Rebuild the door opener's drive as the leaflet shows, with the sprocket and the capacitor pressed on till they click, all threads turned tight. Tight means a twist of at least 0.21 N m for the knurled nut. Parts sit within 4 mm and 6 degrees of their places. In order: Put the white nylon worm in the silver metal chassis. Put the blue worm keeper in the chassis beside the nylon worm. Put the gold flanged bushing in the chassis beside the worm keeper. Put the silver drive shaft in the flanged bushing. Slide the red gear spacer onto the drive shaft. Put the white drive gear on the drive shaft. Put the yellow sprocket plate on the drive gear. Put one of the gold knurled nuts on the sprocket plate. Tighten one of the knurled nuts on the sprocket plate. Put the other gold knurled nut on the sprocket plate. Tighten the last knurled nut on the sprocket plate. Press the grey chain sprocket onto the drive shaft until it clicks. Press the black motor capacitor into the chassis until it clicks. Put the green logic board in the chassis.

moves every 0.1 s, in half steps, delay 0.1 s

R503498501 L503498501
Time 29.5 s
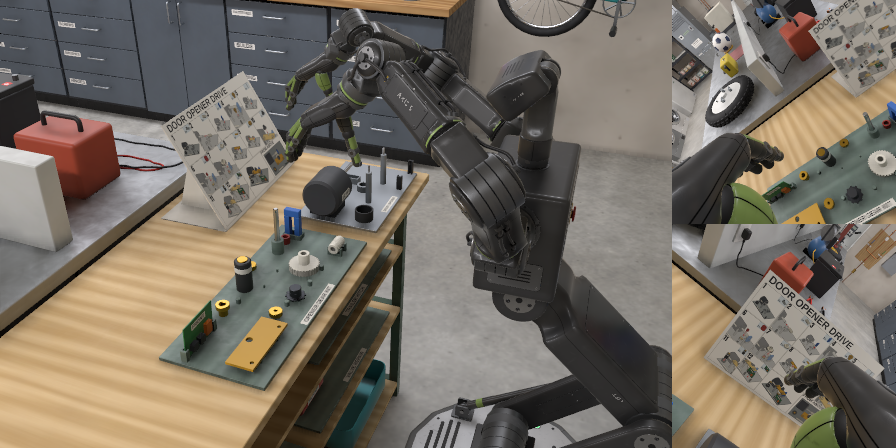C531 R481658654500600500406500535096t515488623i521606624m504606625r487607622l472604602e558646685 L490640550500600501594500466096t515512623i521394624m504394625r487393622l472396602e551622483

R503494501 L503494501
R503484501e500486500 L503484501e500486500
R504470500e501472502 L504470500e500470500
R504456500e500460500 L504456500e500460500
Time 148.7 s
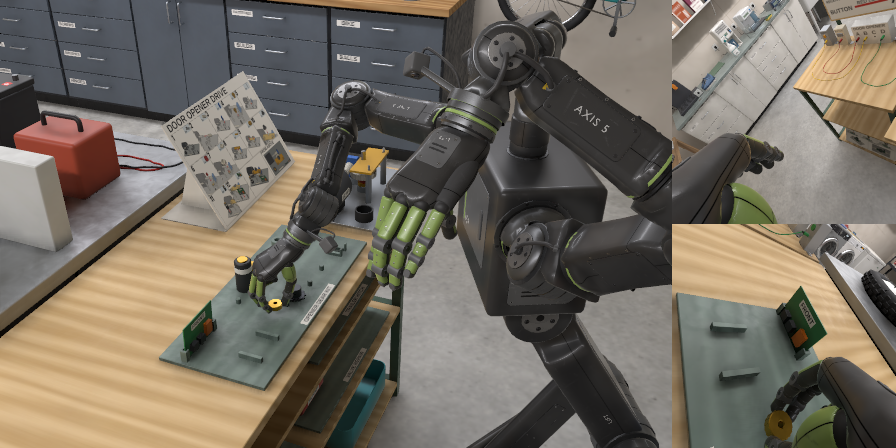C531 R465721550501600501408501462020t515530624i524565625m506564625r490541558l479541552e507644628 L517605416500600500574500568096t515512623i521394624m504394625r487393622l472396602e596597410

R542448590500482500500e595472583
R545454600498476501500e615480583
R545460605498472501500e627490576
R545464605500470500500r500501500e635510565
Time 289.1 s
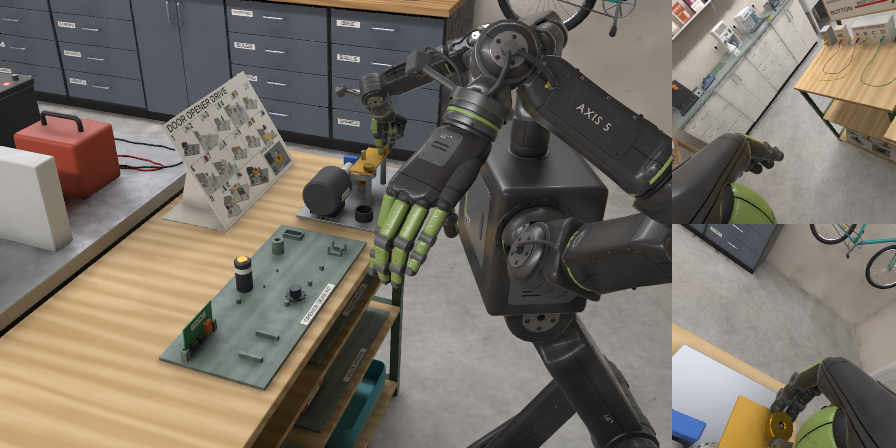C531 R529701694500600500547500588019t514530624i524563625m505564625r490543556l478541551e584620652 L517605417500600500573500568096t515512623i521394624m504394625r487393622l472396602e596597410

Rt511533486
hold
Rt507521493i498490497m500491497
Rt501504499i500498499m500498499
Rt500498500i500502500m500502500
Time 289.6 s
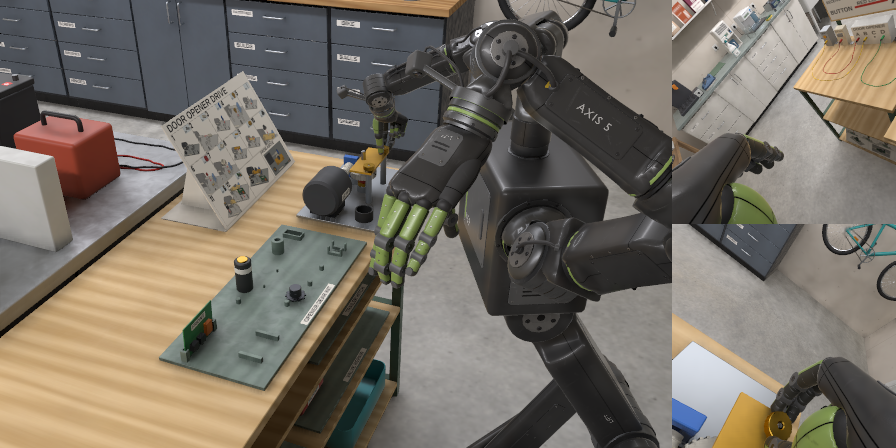C531 R529701694500600500543500590020t515529624i524564625m505564625r490543556l478541551e584620652 L518605417500600500573500568096t515512623i521394624m504394625r487393622l472396602e596597410

R499500498500500500500t501497500i500504500m500504500
Rt501493500i499507500m500507500r500499501l500499501
Ri500507500r500500503
Rt500497500i500502500m501502500r500499504l500499504
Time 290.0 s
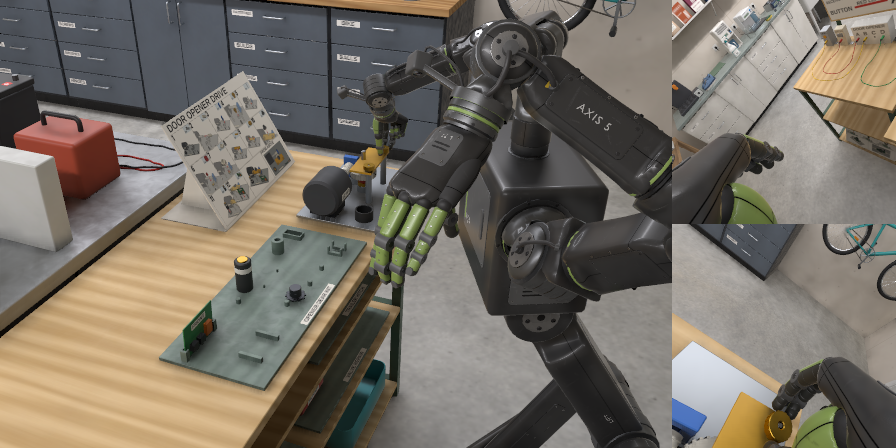C531 R529701694500600500543501590031t515524624i524570625m505570625r490542557l478541551e584620652 L518605417500600500574500568096t515512623i521394624m504394625r487393622l472396602e596597410

Rr500498507
Rl501499506
R499490498t500499500i500501500m500501500r500499505
R499470498m500502500r500500502l501499504
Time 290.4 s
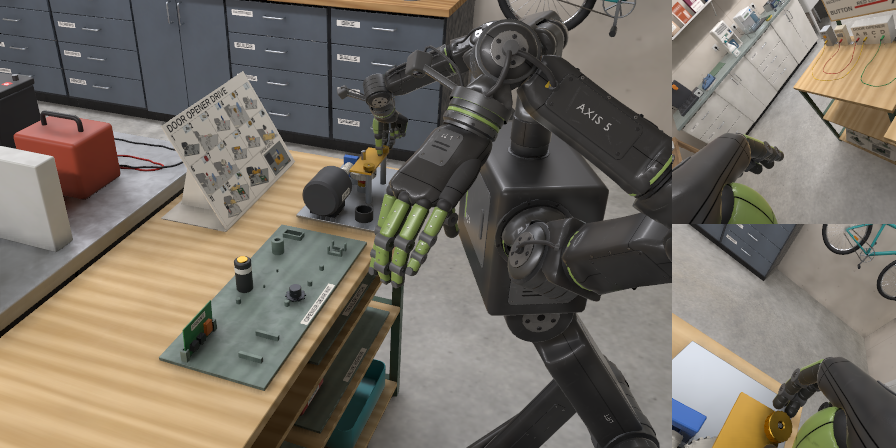C531 R529701694500600500543501590034t515522624i524571625m506571625r490540564l478539557e584620652 L518605417500600500574500568096t515512623i521394624m504394625r487393622l472396602e596597410

R492454491500498500500r500500501
R472446473500492500500
R449452450500482500500
R430470429501468497500
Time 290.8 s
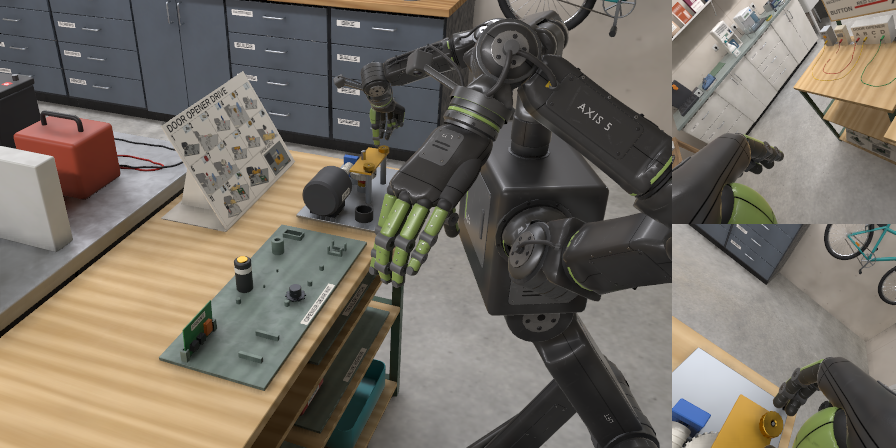C531 R525692690499600500539501592036t515521624i524572625m506573625r490540566l479539560e586618651 L518605417500600500574500568096t515512623i521394624m504394625r487393622l472396602e596597410

R422488418501458497500
R422498411500452500500
R426500406500452500500
R431504402500452500500
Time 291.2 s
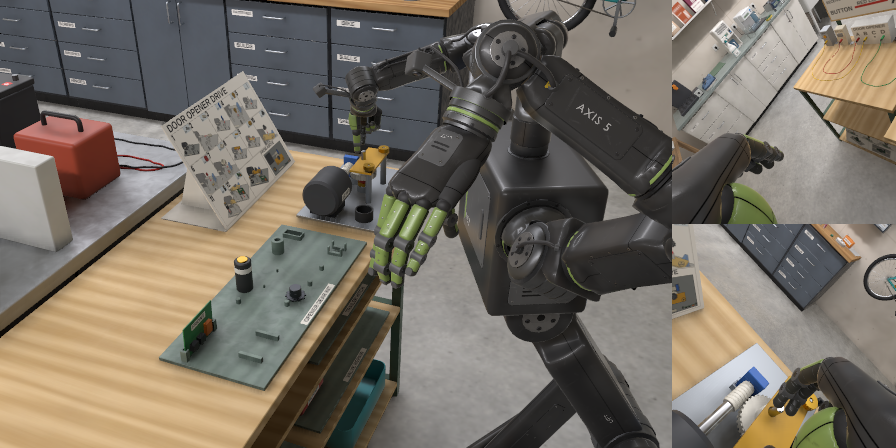C531 R509690672501600500509500600036t515521624i524572625m506573625r490540566l479539560e581621653 L517605417500600500574500568096t515512623i521394624m504394625r487393622l472396602e596597410

R435508399500452500500
R439510396500450500500
R442510397502452499500
R446512396502454499500
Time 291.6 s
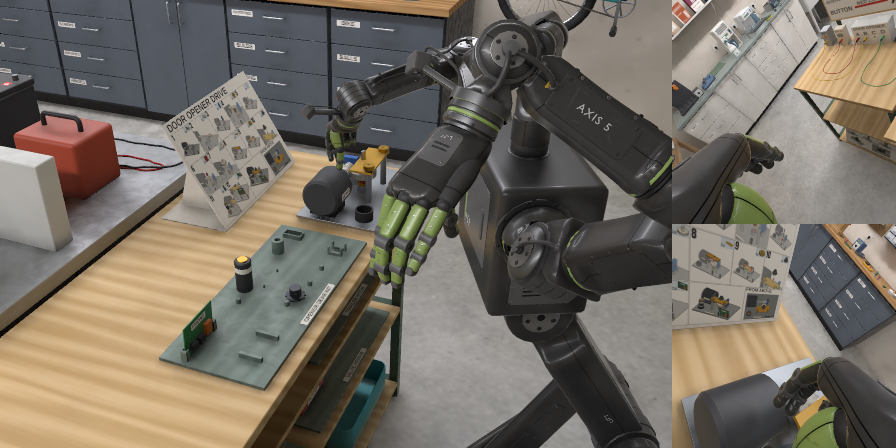C531 R495692651501600501473500596036t515521624i524572625m506573625r490540566l479539560e572629656 L518605417500600500574500568096t515512623i521394624m504394625r487393622l472396602e596597410

R449514394500458500500
R453514392500470500500
R460514396500482500500
R469512412e413588472
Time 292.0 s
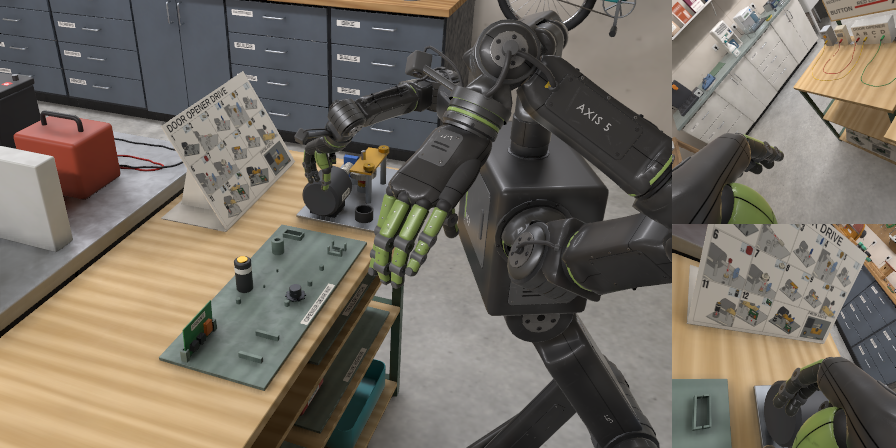C531 R485695628502600502449499586036t515521624i524572625m506573625r490540566l479539560e557648657 L518605417500600500573500568096t515512623i521394624m504394625r487393622l472396602e596597410

R476512427
R480510431500498500500e431534470
R483512429e431494474
R483510429e430468475
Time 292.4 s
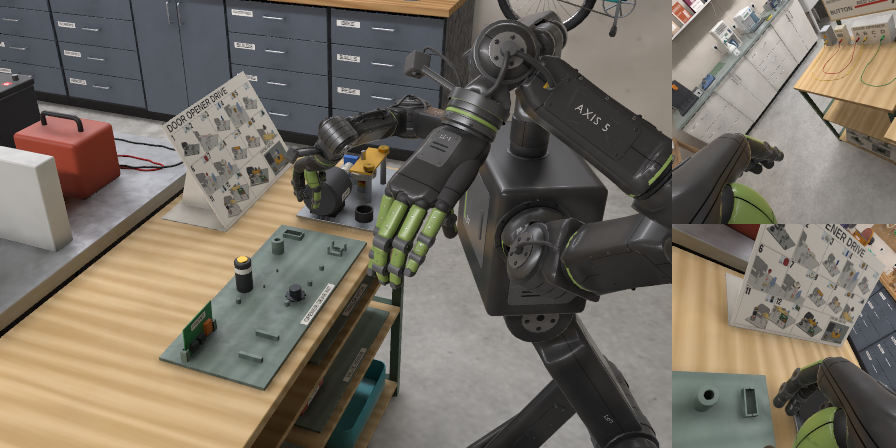C531 R479698610501600502446499584036t515521624i524572625m506573625r490540566l479539560e536661649 L517605417500600500574500568096t515512623i521394624m504394625r487393622l472396602e596597410

R483510429e428464469
R484514416e418462459
R484520399499502498500e405466439
R486526388e402474424
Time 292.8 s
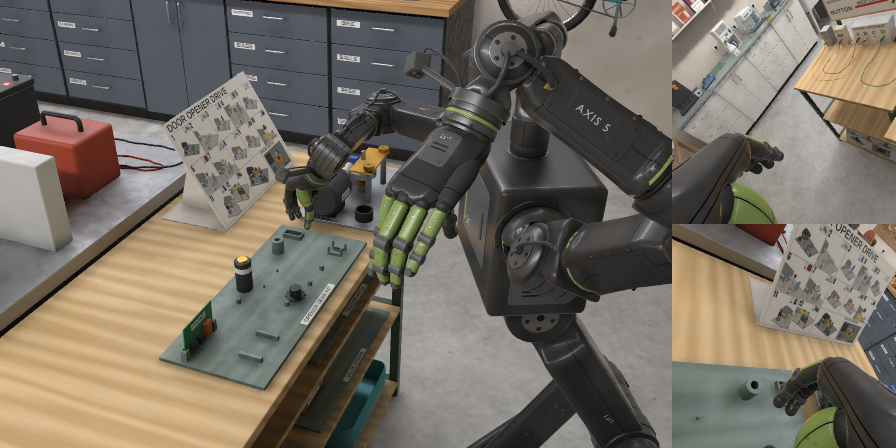C531 R476701595501600502447499585036t515521624i524572625m506573625r490540566l479539560e524655643 L517605417500600500573500568096t515512623i521394624m504394625r487393622l472396602e596597410

R490528386e408480412
R496532396e423484412
R501534410e439478421
R503534437e458480439
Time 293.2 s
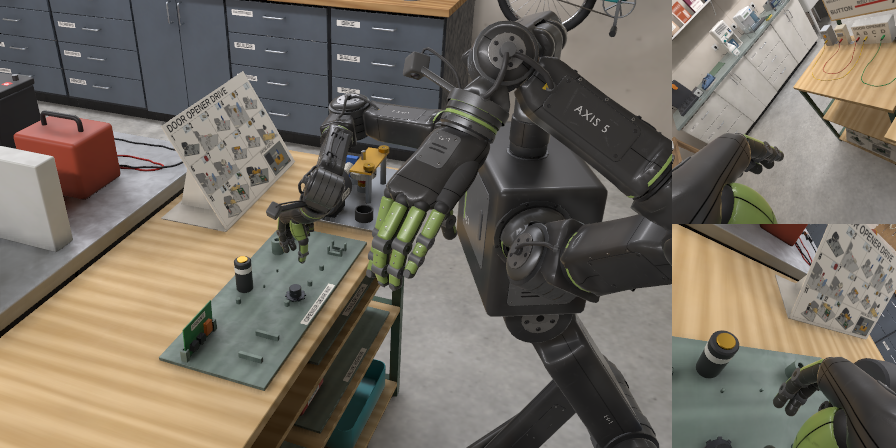C531 R474708572501600502447499585036t515521624i524572625m506573625r490540566l479539560e504651625 L517605416500600500574500568096t515512623i521394624m504394625r487393622l472396602e596597410

R503532462e473482458
R503522483e487490477
R502508496
hold
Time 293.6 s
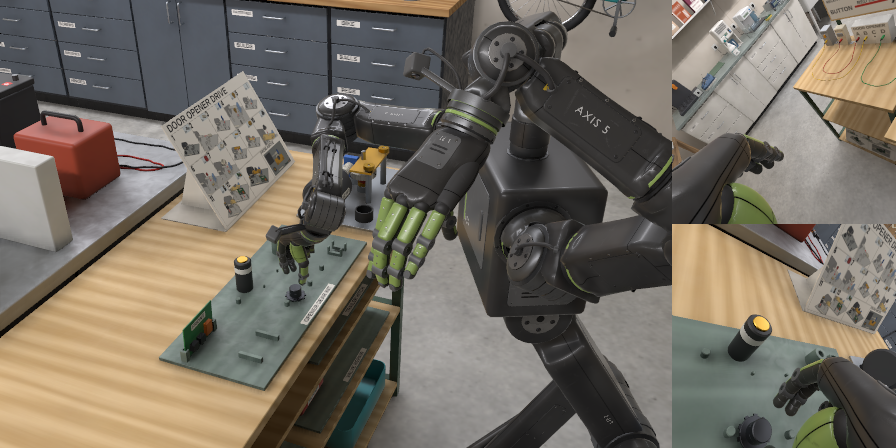C531 R474714564501600502447499585036t515521624i524572625m506573625r490540566l479539560e497647614 L517605416500600500574500568096t515512623i521394624m504394625r487393622l472396602e596597410

hold
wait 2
R504498502
R505498504
R505498504
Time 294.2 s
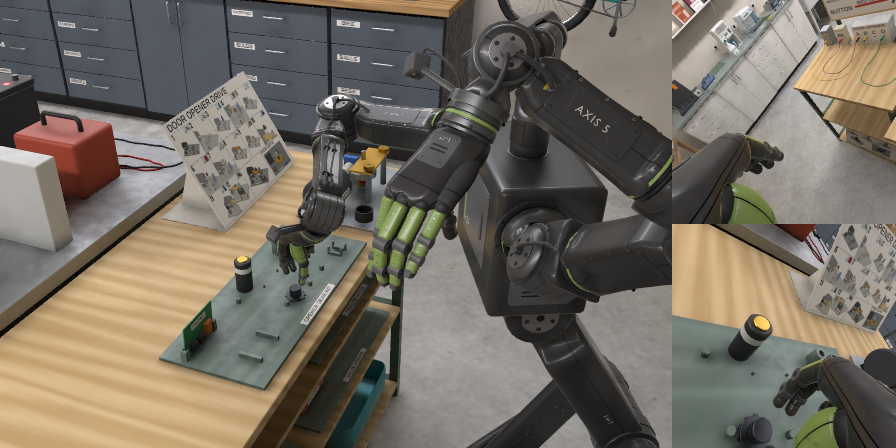C531 R474714564501600501447500585036t515521624i524572625m506573625r490540566l479539560e498647615 L517605416500600500574500568096t515512623i521394624m504394625r487393622l472396602e596597410

hold
R502498503
hold
R501500502
R498506501
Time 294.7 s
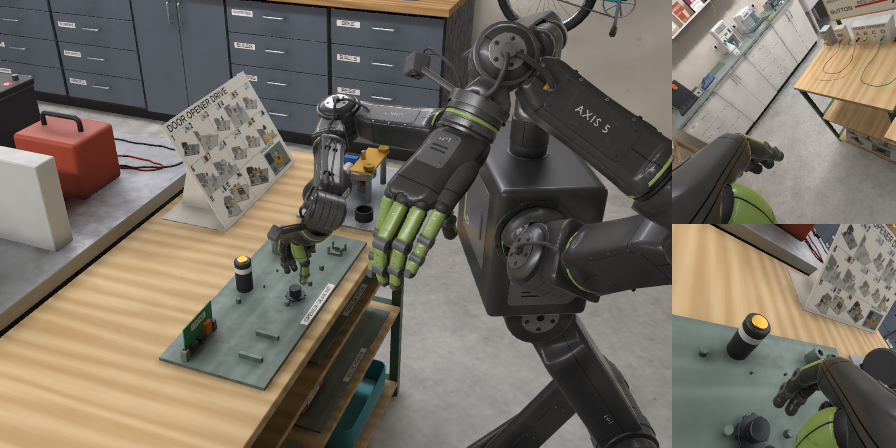C531 R475714565501600501447500585036t515521624i524572625m506573625r490540566l479539560e498647615 L517605416500600500574500568096t515512623i521394624m504394625r487393622l472396602e596597410

R496516501498498501500e498494497
R496524501e495488489
R498526501e495494489
R500526500e498508497
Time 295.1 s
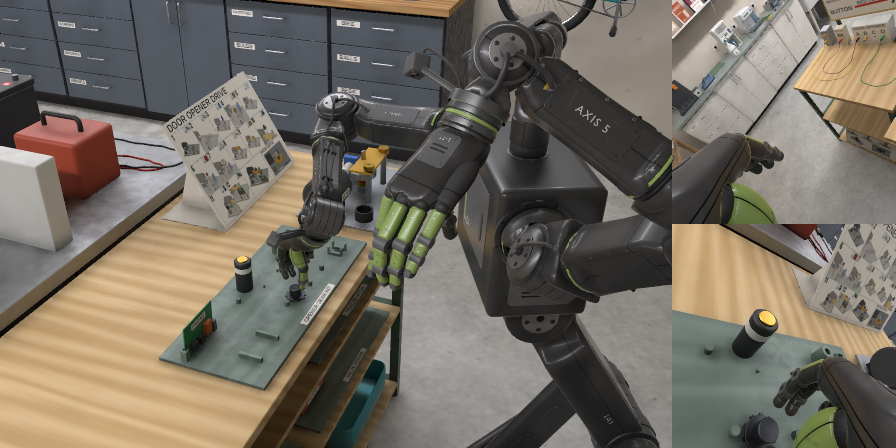C531 R474718565501600501446500584036t515521624i524572625m506573625r490540566l479539560e497646614 L517605416500600500574500568096t515512623i521394624m504394625r487393622l472396602e596597410

R501524502
R501518502
R502512503
R502506503
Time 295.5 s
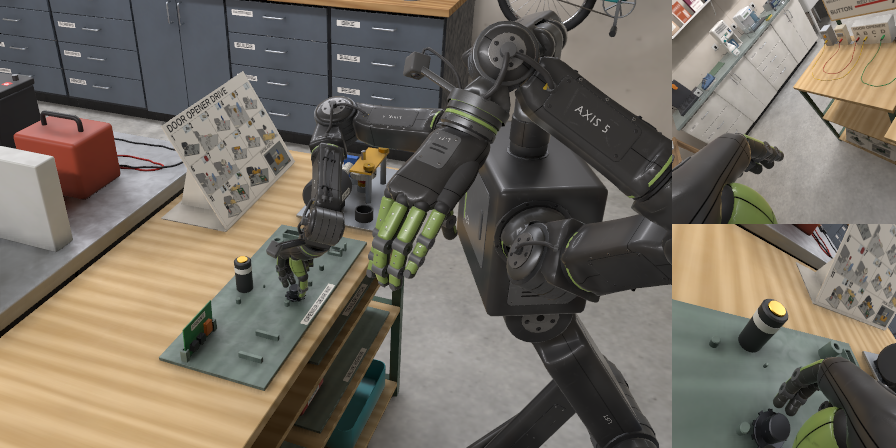C531 R474723564501600501446500584036t515521624i524572625m506573625r490540566l479539560e497649613 L517605416500600500574500568096t515512623i521394624m504394625r487393622l472396602e596597410

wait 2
R501498502
Rt500506500i500495500m500494500
Rt500512500i500489500m500488500
Rt500511500i500489500m500488500
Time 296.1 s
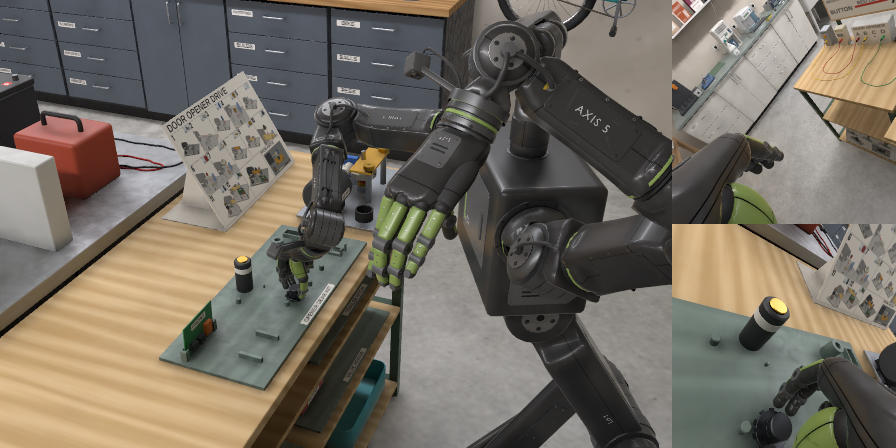C531 R474723565501600501446500584034t515522624i524571625m506571625r490540566l479539560e497649613 L517605416500600500574500568096t515512623i521394624m504394625r487393622l472396602e596597410

Rt500502500i500499500m500499500
Rt501510496i499498498m500497497r500500499l500501499
Rt502522492i498492497m500492495r500500497l501500497
Rt503527489i498487496m499487494l501500497
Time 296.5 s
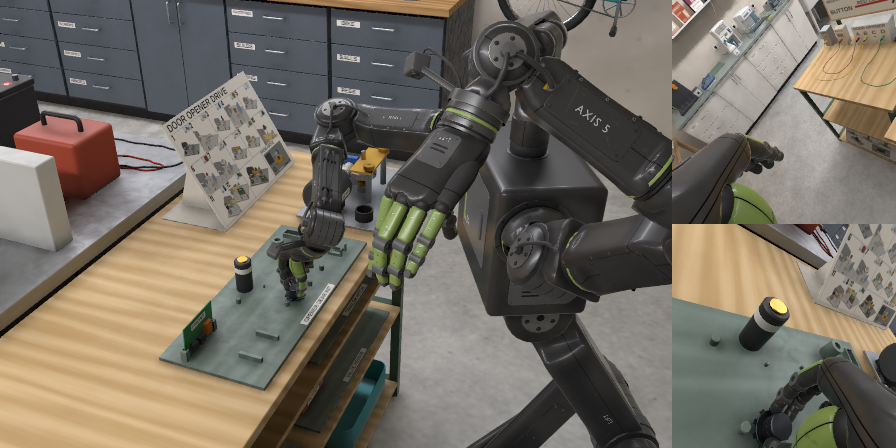C531 R474723565501600501446500584021t515529624i524565625m506565625r490540565l479539559e497649613 L517605416500600500574500568096t515512623i521394624m504394625r487393622l472396602e596597410

Rt502525490r500500497l501500497
Rt502526490i498485495m500485494r500500497l500500497
Rm500485494r500500497
Rr500500497l500500498
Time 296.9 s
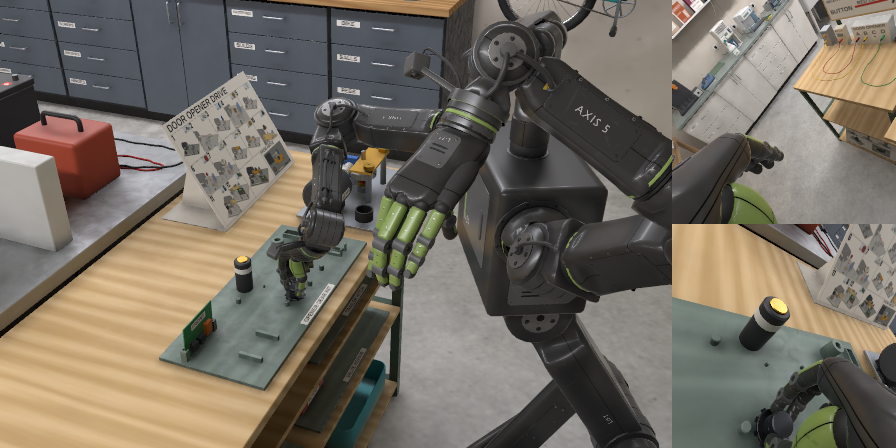C531 R474723565501600501446500584017t516532623i524564625m506564625r490540561l479539555e497649613 L517605416500600500574500568096t515512623i521394624m504394625r487393622l472396602e596597410

R501494502t502527489r500501497l500501498
R501478502
R503456505
R505440525500498500500m500486494r499501498l500501499
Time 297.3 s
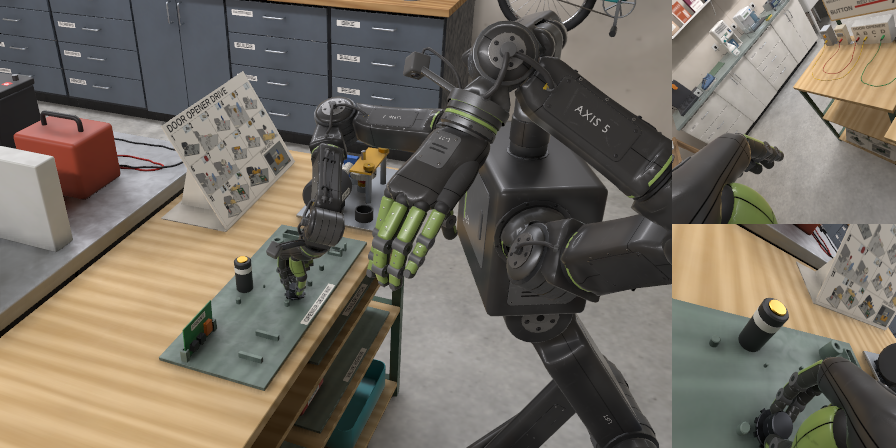C531 R473722565501600501446500584017t516531624i524563625m506563625r491541558l479540553e497648613 L517605416500600500574500568096t515512623i521394624m504394625r487393622l472396602e596597410

R507432549500496500500
R511438580500494500500e553454580
R515448599500490500500r500502499l500501499
R519454608500486500500
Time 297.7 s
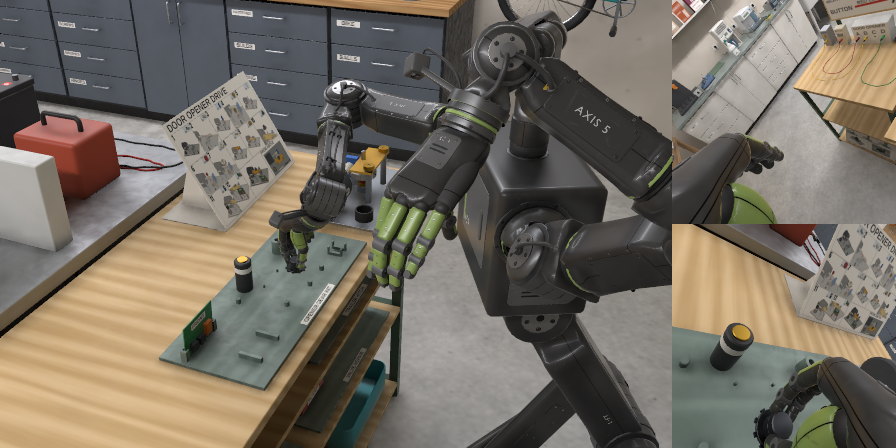C531 R474709574501600501444500583017t515531624i524563625m506564625r490542556l478541552e503640624 L517605416500600500574500568096t515512623i521394624m504394625r487393622l472396602e596597410

R522458611500482500500
R524462612500482500500
R528464612500482500500
R530466611501484502500
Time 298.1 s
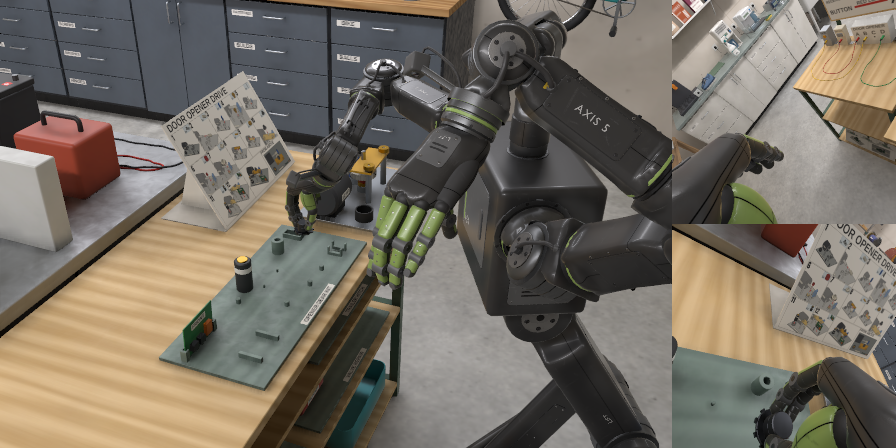C531 R479700598501600500435501576017t515531624i524563625m506564625r490543556l478542551e527638646 L517605417500600500574500568096t515512623i521394624m504394625r487393622l472396602e596597410

R531468609501484502500
R534470610500482500500
R537472610500482500500
R540474611501484502500e635550499
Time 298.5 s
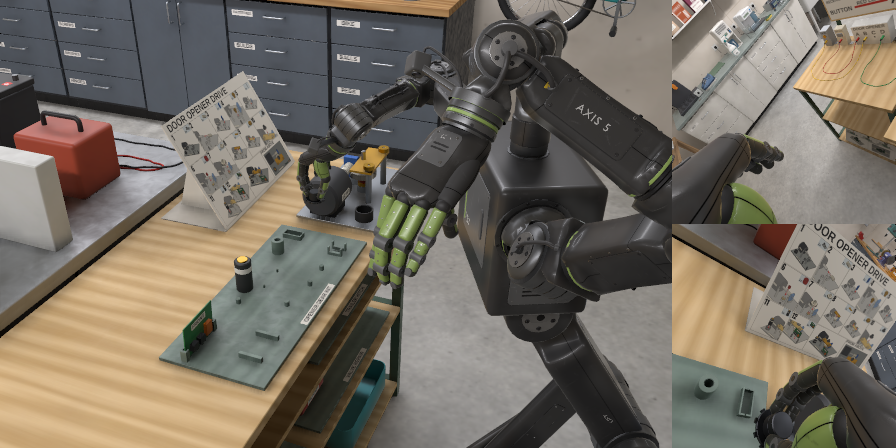C531 R485694621501600500426501567017t515531624i524563625m506564625r490543556l478542551e559644657 L517605417500600500574500568096t515512623i521394624m504394625r487393622l472396602e596597410

R541474610501484502500e617552487
R542476604502482499500e597544482
R543478606503482501500e586536477
R548480605503482501500e568532475
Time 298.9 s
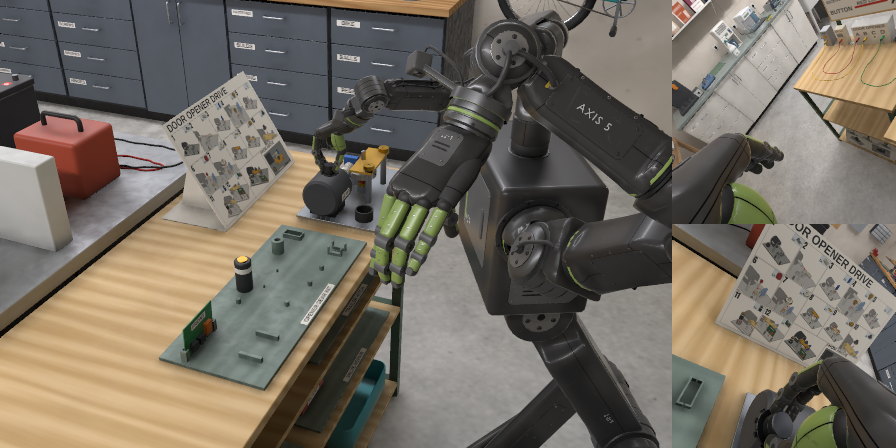C531 R494689644502600499418502557017t515531624i524563625m506564625r490543556l478542551e584654656 L518605417500600500573500568096t515512623i521394624m504394625r487393622l472396602e596597410

R550482604503484501500e556528476
R551488603502484499500
R553492599502484499500
R551500589502488499500
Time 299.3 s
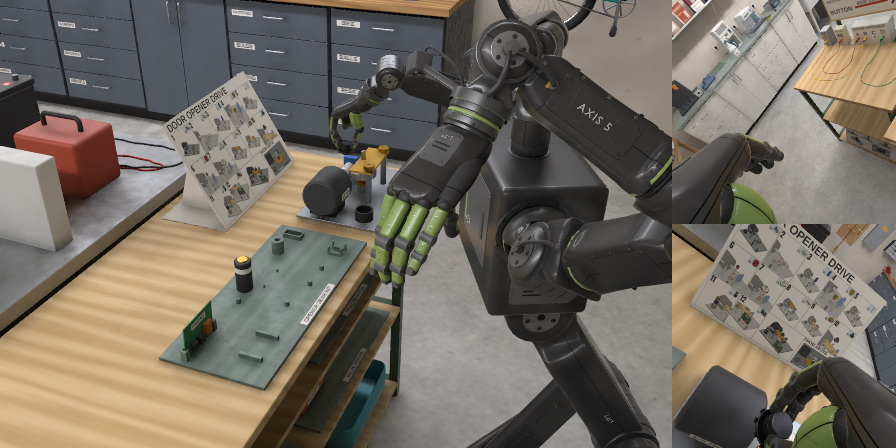C531 R505686667502600500411502546017t515531624i524563625m506564625r490543556l478542551e597660651 L518605417500600500574500568096t515512623i521394624m504394625r487393622l472396602e596597410

R543508573e515516490
R529516550501496502500e513512491
R516522528e510508493
R507514510502500499500e505504497
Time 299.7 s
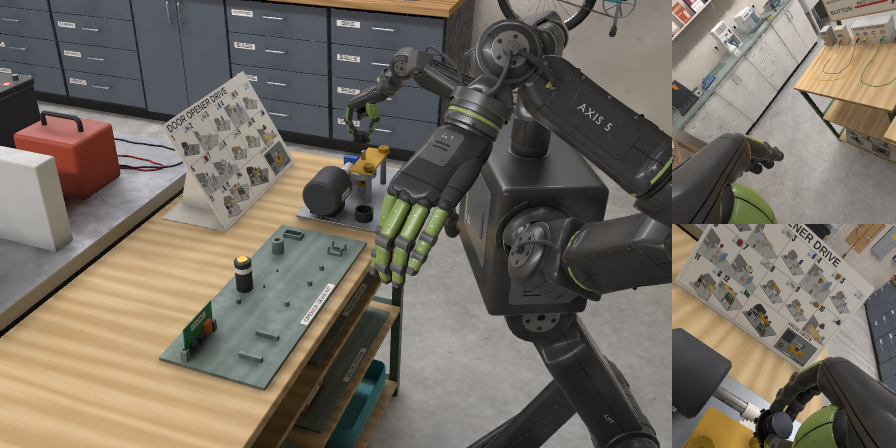C531 R514688683502600500409502540017t515531624i524563625m506564625r490543556l478542551e602662648 L518605417500600500574500568096t515512623i521394624m504394625r487393622l472396602e596597410

hold
hold
R499498498
R499498498
